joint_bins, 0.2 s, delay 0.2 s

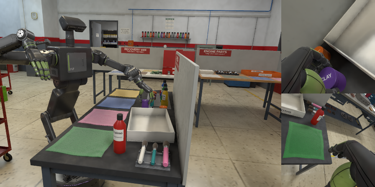R joints 66 96 -37 125 -91 81 -148, 370 -387 303, 0 0 -100, 100 0 0, 96, tips 15 -12 123, 21 106 124, 4 106 125, -13 107 122, -28 104 102. L joints 63 35 -64 89 34 -81 65, 603 205 84, 1 -1 -100, -95 -31 -1, 43, tips 16 -14 124, 21 -71 125, 4 -72 125, -12 -65 122, -28 -90 109. Torso joints 443. Base. Camera 1360 -832 481, -59 76 -25, 78 62 4

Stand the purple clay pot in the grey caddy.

128 128 128 128 128 128 128 255 128 128 128 128 128 128 128 128 128 128 128 128 128 128 128 125 144 134 144 132 122 131 74 128 128 128 128 128 128 128 128 128 128 128 128 128 128 128 128 128 128 128
